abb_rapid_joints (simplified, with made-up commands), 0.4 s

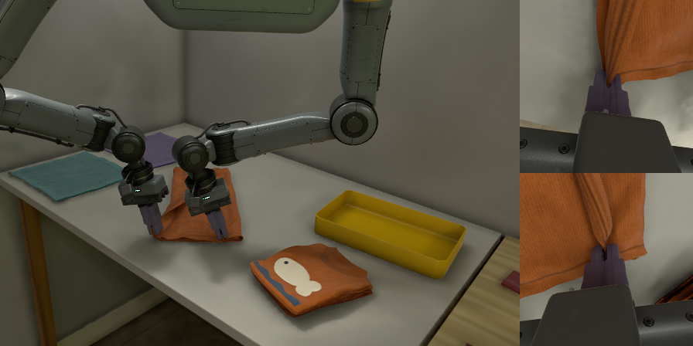R joints -3 8 -71 87 -29 -99 106, 100 -6 22, -3 -35 -94, -9 -93 35, 3. L joints -22 38 -37 110 -46 -52 65, 123 145 29, -9 -24 -97, -41 -87 26, 3. Torso joints 616. Base. Camera -877 160 612, 89 -23 -40, -22 -97 6
T_ROB_R: MoveAbsJ [-2.7,8.2,-71.1,87.1,-29.1,-99.5,106.2], v10, fine, tool0;
T_ROB_R: g_MoveTo 3.3;
T_ROB_L: MoveAbsJ [-22.1,37.6,-36.5,109.9,-45.7,-51.7,65.4], v10, fine, tool0;
T_ROB_L: g_MoveTo 2.6;
Set_torso [616.3];
Set_base [0.0,0.0,0.0];

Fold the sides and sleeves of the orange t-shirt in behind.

T_ROB_R: MoveAbsJ [-2.4,8.7,-71.5,88.4,-29.1,-96.1,106.3], v40, fine, tool0;
T_ROB_R: g_MoveTo 35.3;
T_ROB_L: MoveAbsJ [-22.1,37.6,-36.5,109.9,-45.7,-51.6,65.4], v10, fine, tool0;
T_ROB_L: g_MoveTo 0.8;
